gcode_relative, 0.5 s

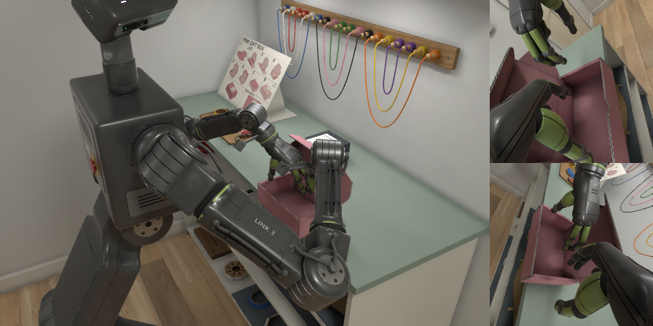R 444 -129 955, 16 -4 -99, 39 92 3, 62, tips 15 8 125, 23 85 126, 6 86 125, -10 40 66, -21 39 60. L 450 17 915, 16 5 -99, -45 89 -3, 96, tips 15 13 123, 24 -103 125, 6 -106 125, -10 -40 66, -21 -39 60. Base. Camera -152 -862 1614, 40 76 -51, 88 -48 -2

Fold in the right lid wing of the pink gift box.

T1 G91 G1 X-0.6 Y0.2 Z0.3 A0.1 B0.0 C0.0 S62.2
T2 G91 G1 X2.0 Y-4.8 Z-0.9 A0.4 B-0.5 C-0.9 S96.0
